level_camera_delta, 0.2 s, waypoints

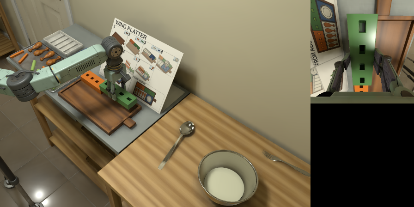R -169 953 953, 0 100 0, -66 0 -75, 59. Base. Camera 1035, 0 74 68, 100 0 0

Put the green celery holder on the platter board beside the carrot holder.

R499503501500501500490 B500499500
